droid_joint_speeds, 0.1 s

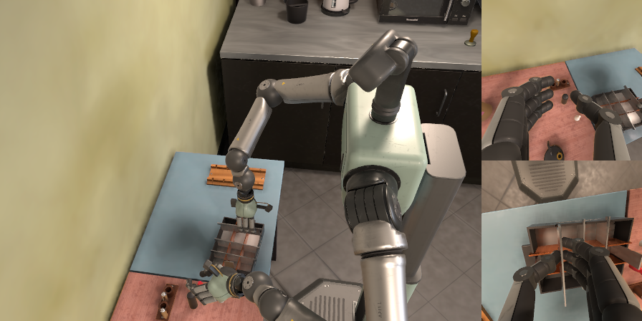R joints 68 23 -101 96 -65 -16 74, 421 -38 911, -7 14 -99, 8 99 14, 0, tips 0 -8 144, 23 7 146, 0 6 147, -23 6 146. L joints -29 61 12 133 -29 -29 159, 503 301 1111, 77 -27 -58, -33 -94 -1, 26, tips 0 23 145, 23 -21 146, 0 -21 146, -23 -21 146. Torso joints 917. Base. Camera 233 844 2208, 15 -68 -72, -98 -17 -5

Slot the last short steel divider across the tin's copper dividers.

[-0.04, -0.02, -0.05, -0.05, 0.08, -0.11, -0.06, 1.00, 0.000, 0.000, 0.000, 0.000, 0.000, 0.000, 0.000, 0.000, 0.000, 0.000, 0.000, 0.000, 0.00, 0.00, 0.00, 0.00, 0.00, 0.00, 0.00, 0.79, 0.000, 0.000, 0.000, 0.000, 0.000, 0.000, 0.000, 0.000, 0.000, 0.000, 0.000, 0.000, -0.001, 0.000, 0.000, 0.00]
